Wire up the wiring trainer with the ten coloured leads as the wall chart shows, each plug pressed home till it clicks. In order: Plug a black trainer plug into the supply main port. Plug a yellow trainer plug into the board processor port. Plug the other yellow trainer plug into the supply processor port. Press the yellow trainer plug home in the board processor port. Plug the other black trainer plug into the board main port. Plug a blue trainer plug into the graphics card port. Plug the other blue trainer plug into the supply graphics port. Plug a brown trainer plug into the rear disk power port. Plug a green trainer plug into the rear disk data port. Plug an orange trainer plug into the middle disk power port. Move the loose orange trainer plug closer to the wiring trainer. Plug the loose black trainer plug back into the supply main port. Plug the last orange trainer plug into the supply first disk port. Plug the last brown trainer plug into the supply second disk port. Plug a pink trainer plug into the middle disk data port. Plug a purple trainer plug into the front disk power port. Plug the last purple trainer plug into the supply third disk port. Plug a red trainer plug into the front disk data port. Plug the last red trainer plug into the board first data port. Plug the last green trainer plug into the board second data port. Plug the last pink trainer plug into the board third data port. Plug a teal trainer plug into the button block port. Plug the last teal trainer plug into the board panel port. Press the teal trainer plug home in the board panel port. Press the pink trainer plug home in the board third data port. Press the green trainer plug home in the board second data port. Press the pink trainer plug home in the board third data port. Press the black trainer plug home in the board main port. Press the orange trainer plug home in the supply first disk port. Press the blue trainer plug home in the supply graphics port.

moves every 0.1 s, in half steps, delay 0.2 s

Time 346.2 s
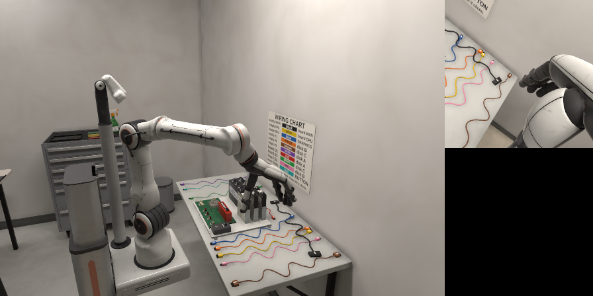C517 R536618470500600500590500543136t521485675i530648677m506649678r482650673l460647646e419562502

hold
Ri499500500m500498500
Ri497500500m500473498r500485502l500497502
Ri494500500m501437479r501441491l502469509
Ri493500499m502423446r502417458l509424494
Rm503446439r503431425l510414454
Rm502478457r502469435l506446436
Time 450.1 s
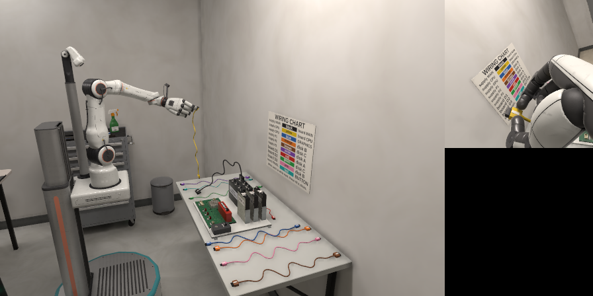C517 R458569696585540534542489410004t524549655i525584657m509564588r486561579l469559572e333529618

R499496494
hold
hold
hold
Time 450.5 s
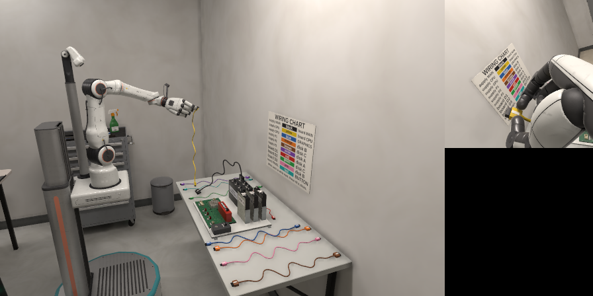C517 R458569695585540534542489410004t523549655i525584657m509564588r486561579l469559572e333529617

hold
hold
hold
hold
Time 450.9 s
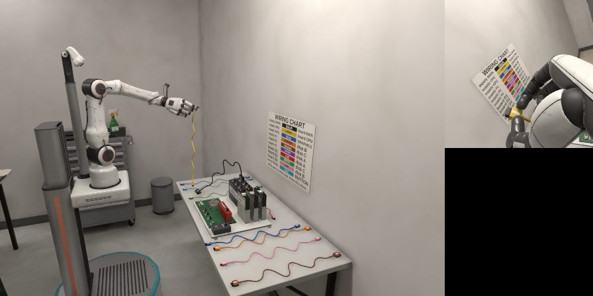C517 R458569695585540535542489410004t523549655i525584657m509564588r486561579l469559572e333529617

hold
hold
hold
hold
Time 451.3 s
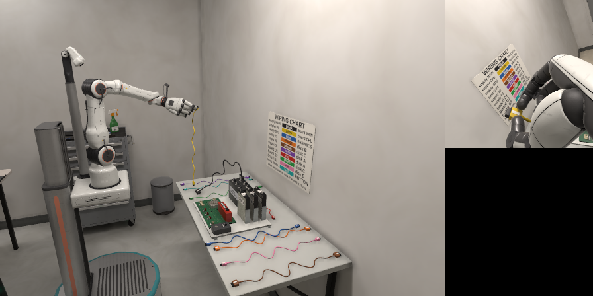C517 R458569695585540534542489410004t523549655i525584657m509564588r486561579l469559572e333529617

hold
hold
hold
hold
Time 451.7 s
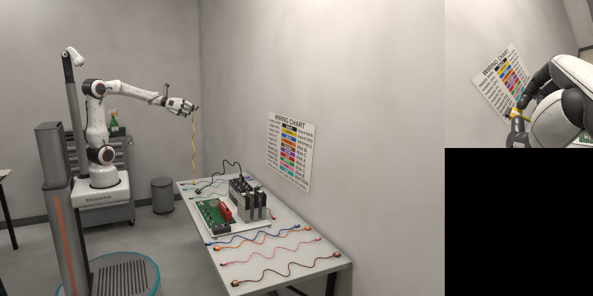C517 R458569695585540534542489410004t523549655i525584657m509564588r486561579l469559572e333529617

hold
hold
hold
hold
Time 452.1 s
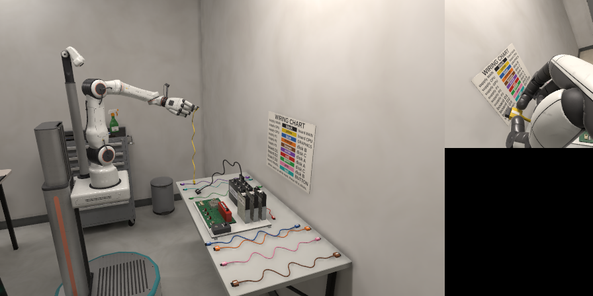C517 R458569695585540534542489410004t523549655i525584657m509564588r486561579l469559572e333529617

hold
hold
hold
hold
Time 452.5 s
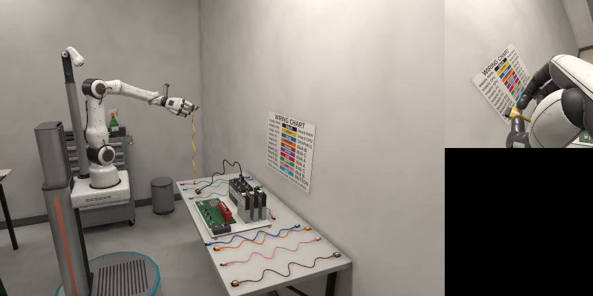C517 R458569695585540534542489410004t523549655i525584657m509564588r486561579l469559572e333529617

hold
Rt502508496
hold
hold
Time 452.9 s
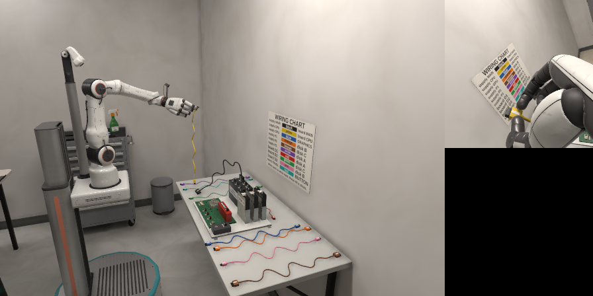C517 R458569695585540534542489410004t523549655i525584657m509564588r486561579l469559572e333529617

hold
hold
hold
hold
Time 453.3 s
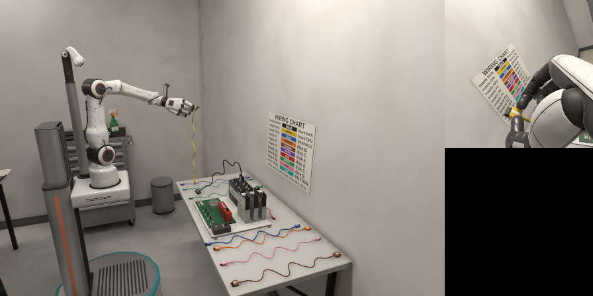C517 R458569695585540534542489410004t524549655i525584657m509564588r486561579l469559572e333529617

hold
hold
hold
hold
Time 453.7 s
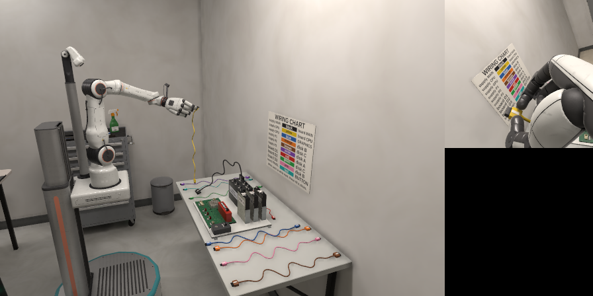C517 R458569695585540534542489410004t524549655i525584657m509564588r486561579l469559572e333529617

hold
hold
hold
hold
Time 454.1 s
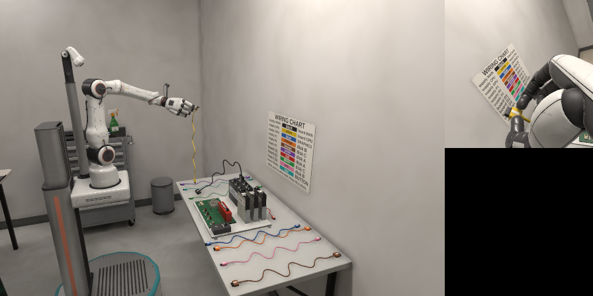C517 R458569695585540534542489410004t524549655i525584657m509564588r486561579l469559572e333529617

hold
hold
hold
hold
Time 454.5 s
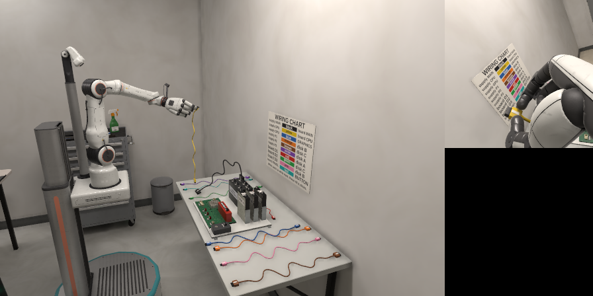C517 R458569695585540534542489410004t524549655i525584657m509564588r486561579l469559572e333529617

hold
hold
hold
hold
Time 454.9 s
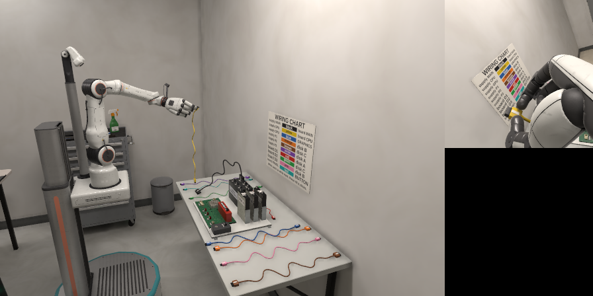C517 R458569695585540534542489410004t524549655i525584657m509564588r486561579l469559572e333529617

hold
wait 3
R506504499
R512510502
R522518505
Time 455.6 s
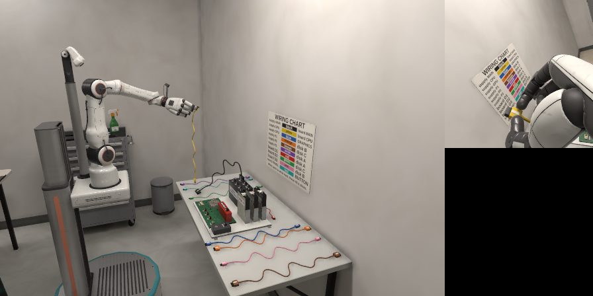C517 R458569695585540534542489410004t524549655i525584657m509564588r486561579l469559572e333529617

R532526508
R549536516
R565542521501502498500t501509496i502491496m500500501
R580542525
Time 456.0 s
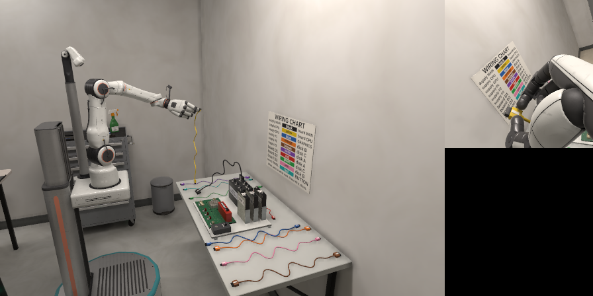C517 R462573697585540534542489410004t524549655i525584657m509564588r486561579l469559572e336529621

R589536530t501511495i502490495
R593530531t502513494i502488494
R592528529t502514493i502487493
R590532528500500500500t502516492i503485492
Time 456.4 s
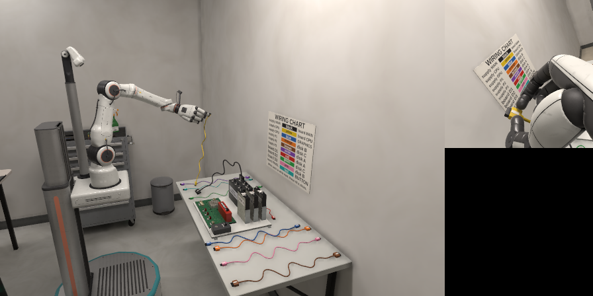C517 R476581702585540534541490409004t524549655i526584657m509564589r486561579l469559572e348533634

R588536527t502517492i503484491
R585546524499500502500
R581554523499500502500
R577560523499502502500
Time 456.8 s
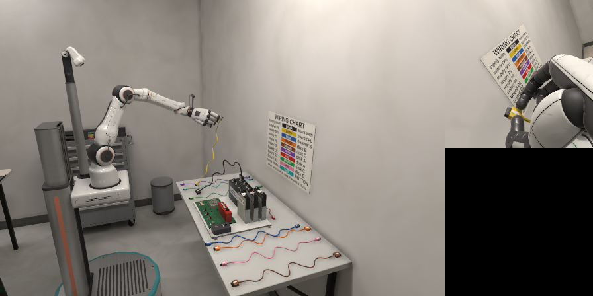C517 R499589710585540533540490409004t524549655i526584657m509564589r486561579l469559572e362541646

R574564523500502503500
R568566524499502504500
R563568520499502504500
R556574514498504506500
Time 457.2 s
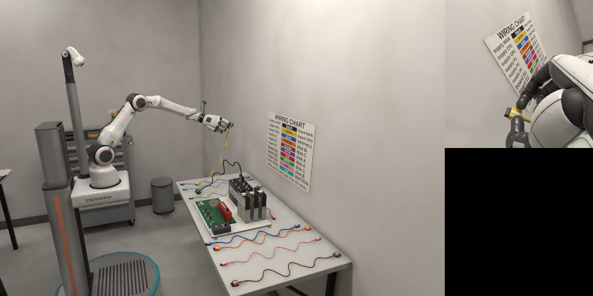C517 R517603716585543531539490409004t524549655i526584657m509564589r486561579l469559572e376554656

R547580505497508508500
R535580492497510510500
R519572482498512512500
R509554479498512512500
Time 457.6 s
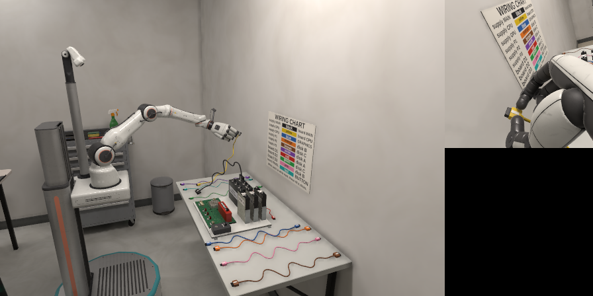C517 R528617719583548528537490407004t524549655i526584657m509564589r486561579l469559572e388571664

R502540481497510510500t502516492i502485492m500500499
R500524484497508508500t502513493i502487493
R500514487499506504500t502509496i501491496l500500499
R501506493i502492496
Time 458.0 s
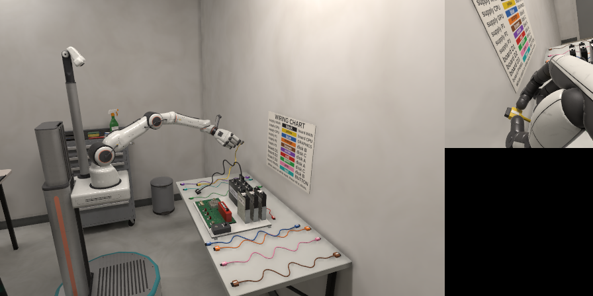C517 R533633716581556519529491405004t524549655i526584657m509564589r486561579l469559572e393582667

Rl501500500
hold
hold
hold
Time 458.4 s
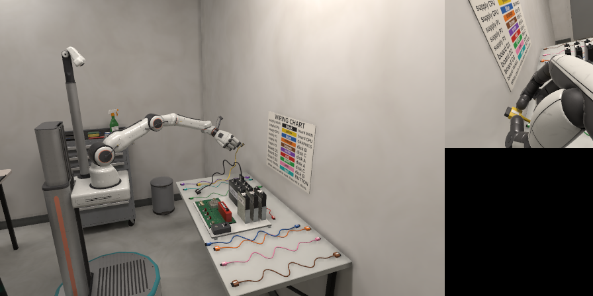C517 R533636714580558516526491404004t525549655i526584657m509564588r486561579l468559571e394584668

hold
R497496498
hold
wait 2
R493498492503502505500
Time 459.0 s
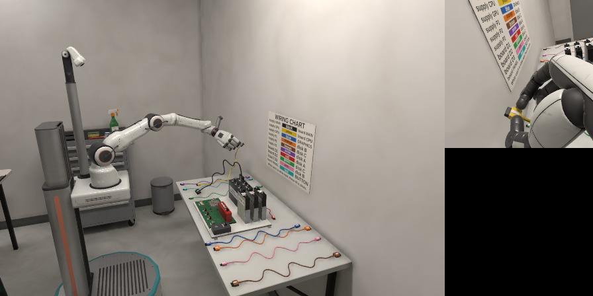C517 R533636714580558516526491404004t525549655i526584657m509564588r486562579l469559572e394584668

R486498486507504508500
R475496477510506513500m500500501
R465500470513508518500t501508496i501492496
R453500460520510526500t501509496
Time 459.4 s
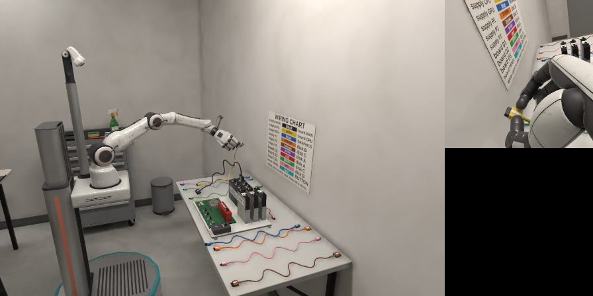C517 R531636713578560517525495403004t525549655i526584657m509564588r486562579l469559572e393582667

R440504450525512533500t501511495i501490495
R432502444527516534500t502513494i502488494
R429506441528518535500t501514493i502487493
R428508440530518536500t502516492i503485492
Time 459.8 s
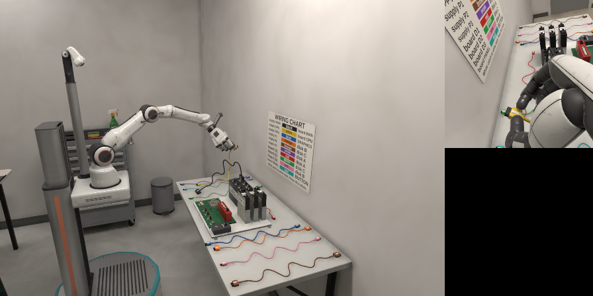C517 R519637704567571521516514402004t525549655i525584657m509564589r486562579l469559572e389570661

R429508438531518535500t502517491i503484491
R435510441532520533500
R435510441532522533500
R439512441534522532500
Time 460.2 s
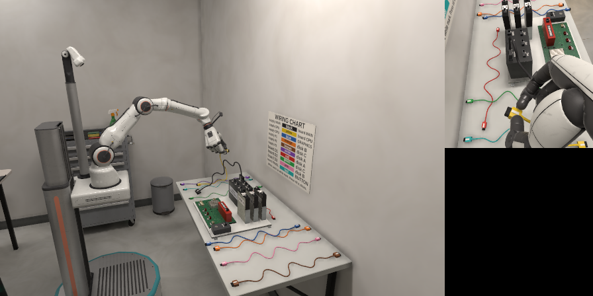C517 R504640692553579530496537407004t525549655i525584657m509564589r486562579l469559572e384556650

R442512444534524532500
R447514445533524529500
R448514446534526527500
R451514449534526527500
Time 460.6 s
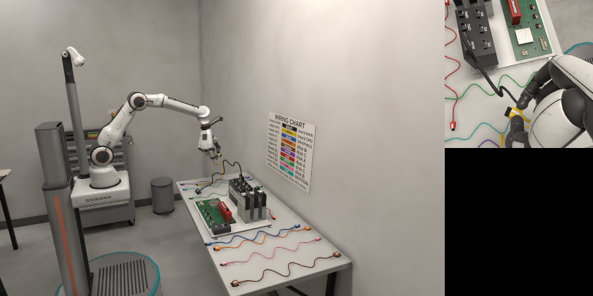C517 R491643681542581542471556422004t525549655i525584657m509564589r486562579l469559572e380548639

R456514450534526525500
R457516451534528525500
R459516452535530523500
R465518454534530522500
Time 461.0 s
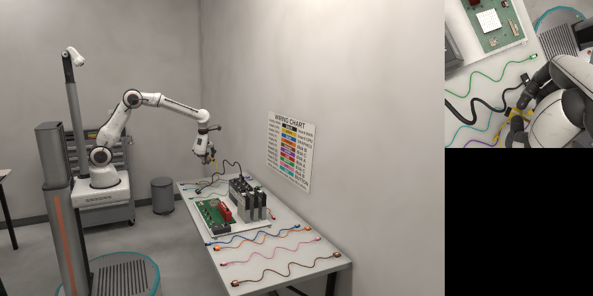C517 R481647671538575553446565446004t525549655i525584657m509564589r486562579l469559572e377543629

R469518455532530521500
R471520456533532519500
R472520458533534516500
R474520459532534518500
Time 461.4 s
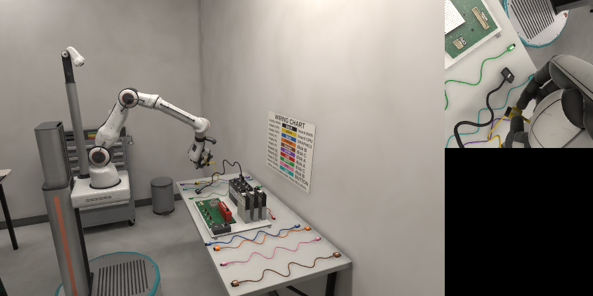C517 R474650663540568561429565474004t525549655i525584657m509564589r486562579l469559572e376541621

R478520460530534516500
R481522462532534515500
R485522465531536512500
R487522464528536512500
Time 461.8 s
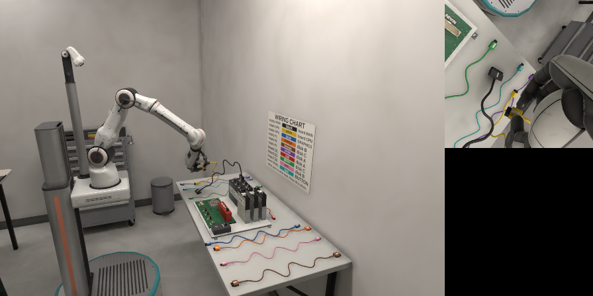C517 R470655654550557564418556514004t525549655i525584657m509564589r486562579l469559572e376541614

R487524464528536512500
R492528465530538511500
R496528466528538510500
R499530466527540511500
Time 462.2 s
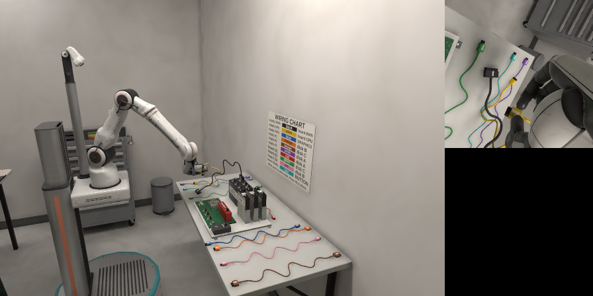C517 R468659646563549560422541547004t525549655i525584657m509564589r486562579l469559572e377542607

R502532468527540511500
R509538469525540510500
R518544468524540509500
R531552468521538506500
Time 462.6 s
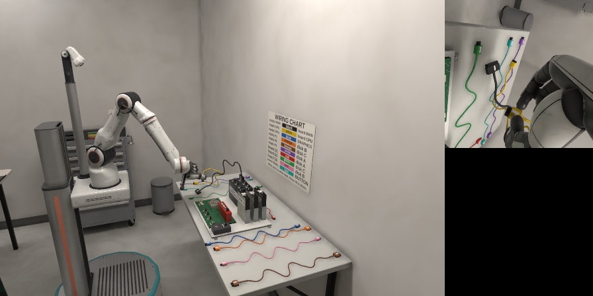C517 R469665639574544551436525573004t525549655i525584657m509564589r486562579l469559572e381545601

R543562468516534505500
R547560476510522503500
R544552484
R533538493500502497500
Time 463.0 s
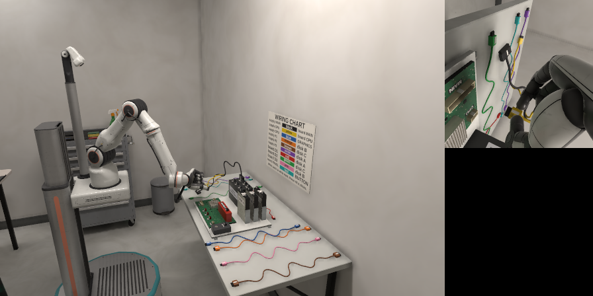C517 R478678631584542534459507591004t525549655i525584657m509564589r486562579l469559572e389553595

R524526499
R514516501
R509512502
R504506501t501516492i503485492m500500499
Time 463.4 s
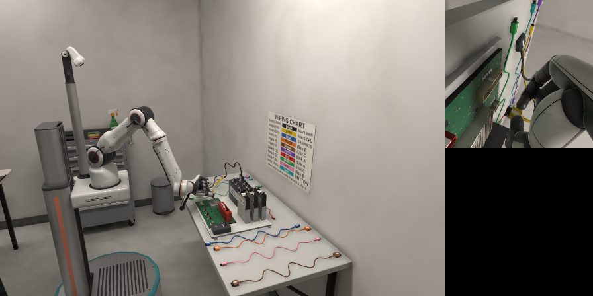C517 R486686629585541533461506592004t525549655i525584657m509564589r486562579l469559572e398563593

R502504501500498500500t500511495i502489495
Rt500508496i502492496
Ri501492496
hold
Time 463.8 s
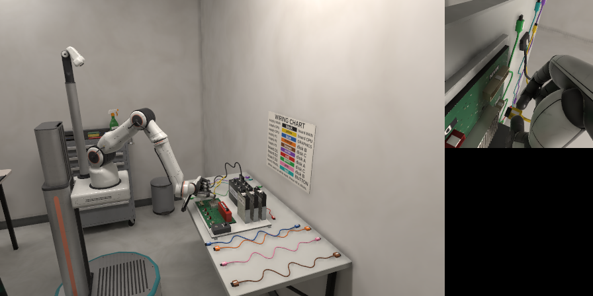C517 R487688629585541534460506592004t524549655i526584658m509564588r486562579l469559572e399565593

R497498500
hold
hold
R499498502
R498498503
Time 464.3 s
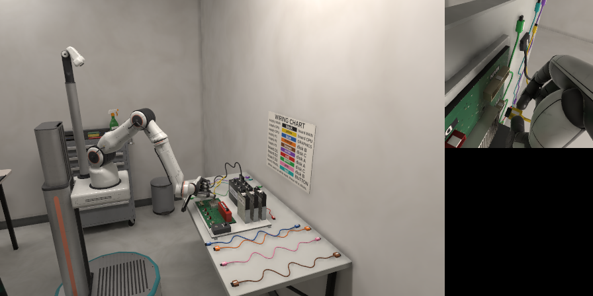C517 R487688629585541534460506592004t524549655i525584657m509564588r486562579l469559572e399565593

hold
hold
hold
R497502500504500495500
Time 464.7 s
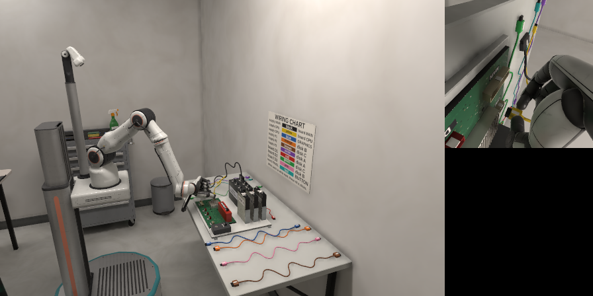C517 R487688630585541534460506592004t524549655i525584657m509564588r486562579l469559572e399565593

R499506502510500490500
R498508503515500484500t501509496
R499508502515502484500m500500501
R497508500510502490500
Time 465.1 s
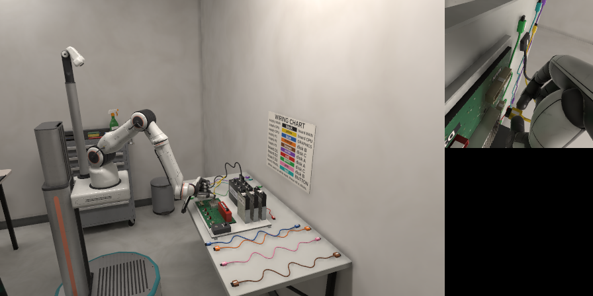C517 R487689630586537535461504592004t524549655i525584657m509564588r486562579l469559572e401567592

R499504502504500495500t501508496
R499504502
R497504500
R497504500
